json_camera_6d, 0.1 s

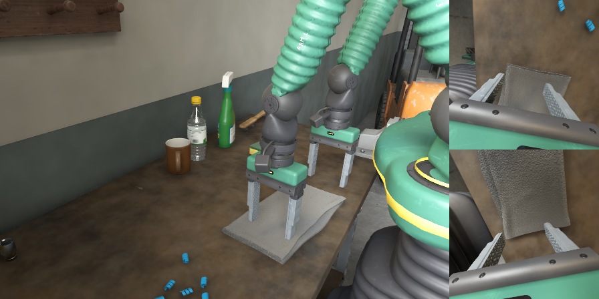R 277 72 874, -2 92 39, -76 -27 59, 80. L 97 153 677, -2 92 40, -76 -27 59, 80. Camera 478, 2 -92 -40
{"right": {"position": [0.277, 0.072, 0.874], "rotation": [-0.652, 0.287, -0.702, -0.758, -0.272, 0.593], "gripper": 0.080}, "left": {"position": [0.097, 0.153, 0.677], "rotation": [-0.649, 0.293, -0.702, -0.760, -0.270, 0.591], "gripper": 0.080}}

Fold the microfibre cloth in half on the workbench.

{"right": {"position": [0.277, 0.037, 0.860], "rotation": [-0.652, 0.286, -0.702, -0.758, -0.270, 0.594], "gripper": 0.080}, "left": {"position": [0.097, 0.119, 0.663], "rotation": [-0.649, 0.293, -0.702, -0.761, -0.269, 0.591], "gripper": 0.080}}
